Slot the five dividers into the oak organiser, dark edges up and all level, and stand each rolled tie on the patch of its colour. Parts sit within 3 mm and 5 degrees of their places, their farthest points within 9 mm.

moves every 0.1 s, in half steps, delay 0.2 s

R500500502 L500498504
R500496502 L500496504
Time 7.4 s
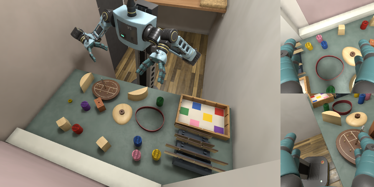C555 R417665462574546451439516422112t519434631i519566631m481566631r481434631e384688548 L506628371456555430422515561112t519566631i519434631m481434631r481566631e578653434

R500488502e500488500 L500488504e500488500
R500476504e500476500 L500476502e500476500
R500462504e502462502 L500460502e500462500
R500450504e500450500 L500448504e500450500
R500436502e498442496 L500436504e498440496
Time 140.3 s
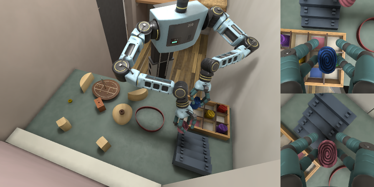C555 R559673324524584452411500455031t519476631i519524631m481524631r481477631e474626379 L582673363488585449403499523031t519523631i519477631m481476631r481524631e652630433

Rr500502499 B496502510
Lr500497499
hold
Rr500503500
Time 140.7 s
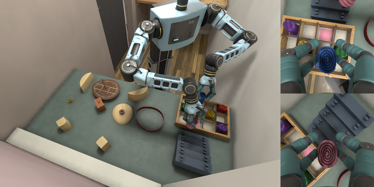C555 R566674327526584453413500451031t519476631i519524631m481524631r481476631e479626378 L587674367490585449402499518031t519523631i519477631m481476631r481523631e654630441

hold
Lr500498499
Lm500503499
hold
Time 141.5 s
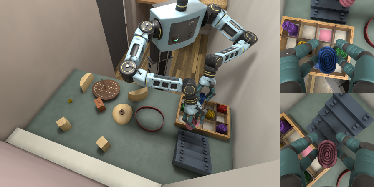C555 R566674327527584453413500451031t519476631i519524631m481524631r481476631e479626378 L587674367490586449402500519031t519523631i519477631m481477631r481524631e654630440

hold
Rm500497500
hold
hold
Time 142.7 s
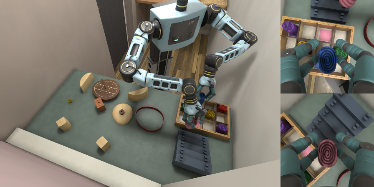C555 R566674327527584453413500451031t519476631i519524631m481524631r481477631e479626378 L587674367490585449402500519031t519523631i519477631m481477631r481524631e654630440

R567508559500482500500 L541526549500492500500r500497499
R587522574500476500500m500496499 L545546555500490500500
R595540582500472500500 L543566553500492500500
R585564573498476500500 L533582543500492500500m500502500
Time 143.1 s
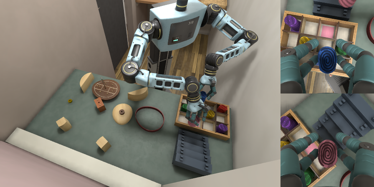C555 R574675334530584456417500444031t519476631i519524631m481524631r481477631e484627377 L592677373492585449401500515031t519523631i519477631m481476631r481524631e659631446

R565586557500480500500 L523592530
R539604537 L512596518
R520610520 L506598510
R506610510 L500594506
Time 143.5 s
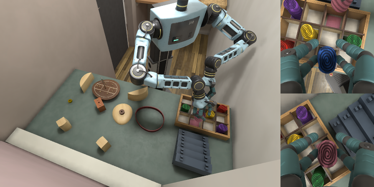C555 R586687344535585459424500435031t519476631i519524631m481524631r481477631e492633377 L597691378493585448401499512031t519523631i519477631m481476631r481523631e661637452

R500606506 L500586504m500503499
R498590504 L500572504
R498568504 L500556504
R498542502 L500536504m500503500r500498499
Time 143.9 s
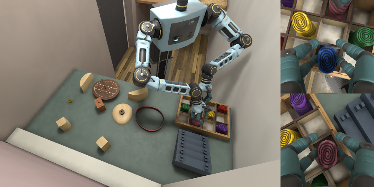C555 R587704344535585460425500434031t519476631i519524631m481524631r481477631e494640380 L597705379494585448401500512031t519523631i519477631m481476631r481523631e659642454

hold
R498508502r500502500
hold
Lm500503499
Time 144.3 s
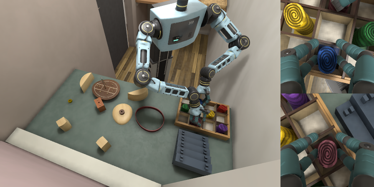C555 R587710345535584460425500434031t519476631i519524631m481524631r481476631e495642381 L597710379494585448401500512031t519523631i519477631m481476631r481524631e658644454

Lr500498500
hold
hold
hold
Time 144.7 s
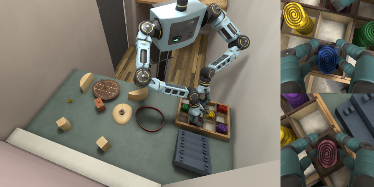C555 R587710345535584460425500434031t519476631i519524631m481523631r481476631e495642381 L597710379494585448401500512031t519523631i519477631m481477631r481524631e658644454

R498498500 L498500500
Rr500503499
hold
R498500502 L498498500m500502500
Rr500503499 Lr500497500
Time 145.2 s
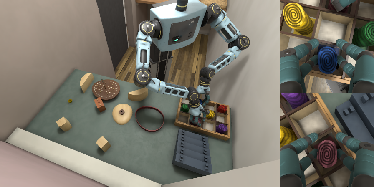C555 R587710344535584460425500434031t519476631i519524631m481523631r481476631e495642381 L597710379494585448401500512031t519523631i519477631m481477631r481524631e658644454

hold
hold
R500496502t500491500i500509500m500507500r500494500 Lt500508500i500492500m500494500r500505500
R500494502t500489500i500512500m500512500r500489500 L500496502t500512500i500488500m500488500r500511499
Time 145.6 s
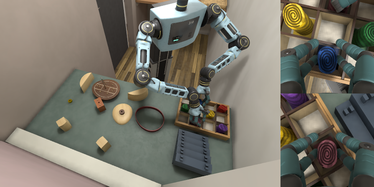C555 R587710344535584460425500434031t519476631i519524631m481523631r481476631e495642381 L597710378494585448401500512031t519523631i519477631m481476631r481524631e658644454

R500482502m500513500r500488500 L500488502m500487499r500513499
R498468502m500508500r500492500 L500474502m500492500r500508500
R496438504i500502500m500503500r500497500 L498452504m500497500r500503500
R492412508 L498428504
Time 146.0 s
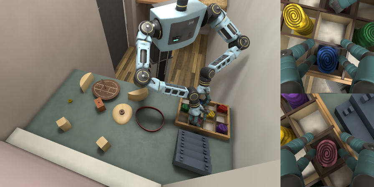C555 R587708344535584460425500434052t519466631i519534631m481534631r481466631e495642381 L597709378494585448401500512052t519534631i519467631m481466631r481534631e658644454

R482390524 L498404502
R465384541 L498390502
R451394557 L500388502
R441410565 L498396502
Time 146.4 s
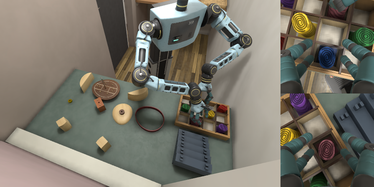C555 R586695346536584460425500434053t519465631i519535631m481536631r481465631e490636379 L597698379494585448401499512054t519535631i519465631m481464631r481535631e661639453

R447434559 L498418502
R459454547e462474503 L498442502
L500466502
R490488516
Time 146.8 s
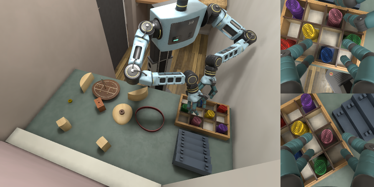C555 R577682355536584459425500434053t519465631i519535631m481536631r481465631e481631379 L596682379494585448401500512054t519535631i519465631m481464631r481535631e662633451

hold
hold
hold
R498498502
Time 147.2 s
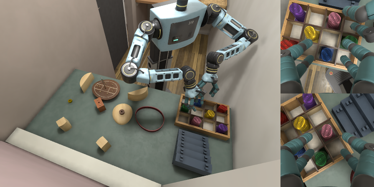C555 R575679358536584460425500434053t519465631i519535631m481536631r481465631e479630379 L597679379494585448401500512054t519535631i519465631m481464631r481535631e662632451

hold
hold
hold
hold
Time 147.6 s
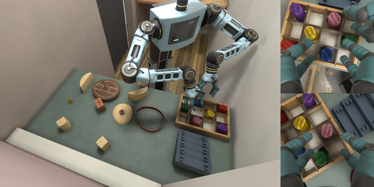C555 R575679358535584460425500434053t519465631i519535631m481536631r481465631e479630379 L596679379494585448401500512054t519535631i519465631m481464631r481535631e662632451

hold
hold
hold
hold
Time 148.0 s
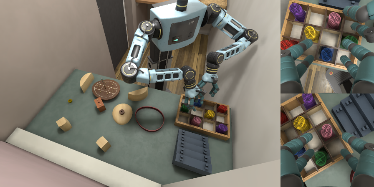C555 R575679357535584460425500434053t519465631i519535631m481536631r481465631e479630379 L597679379494585448401500512054t519535631i519465631m481464631r481535631e662632451

done
